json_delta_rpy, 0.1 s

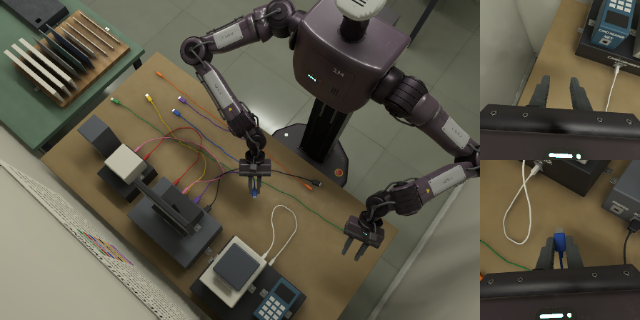R 479 4 122, 50 40 -77, 63 -78 0, 17. L 470 390 223, 63 16 -76, 25 -97 0, 32. Base. Camera 807 233 1475, -27 -24 -93, -64 77 -1

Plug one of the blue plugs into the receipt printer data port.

{"right": {"position": {"x": 6.3, "y": 15.9, "z": 3.0}, "rotation": {"roll": 0.1, "pitch": -0.2, "yaw": -5.9}, "grip": 0.00}, "left": {"position": {"x": 0.0, "y": 0.3, "z": -0.1}}}
